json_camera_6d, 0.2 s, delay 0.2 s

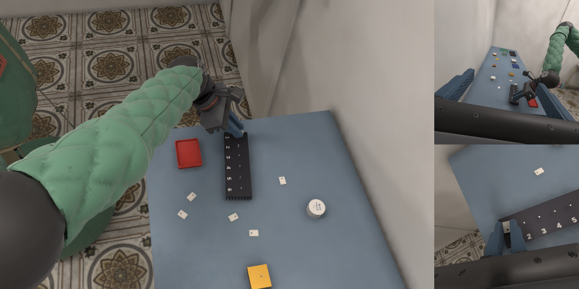R 51 -37 879, 55 50 66, -14 84 -52, 13. L 133 -406 804, 11 88 -45, -99 8 -7, 110. Camera 778, 5 -52 -85
{"right": {"position": [0.051, -0.037, 0.879], "rotation": [0.821, -0.198, -0.535, -0.138, 0.842, -0.522], "gripper": 0.013}, "left": {"position": [0.133, -0.406, 0.804], "rotation": [0.027, -0.459, -0.888, -0.994, 0.082, -0.073], "gripper": 0.110}}

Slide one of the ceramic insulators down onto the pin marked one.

{"right": {"position": [0.053, -0.034, 0.878], "rotation": [0.821, -0.197, -0.536, -0.138, 0.842, -0.521], "gripper": 0.000}, "left": {"position": [0.133, -0.406, 0.804], "rotation": [0.026, -0.460, -0.888, -0.994, 0.083, -0.072], "gripper": 0.110}}
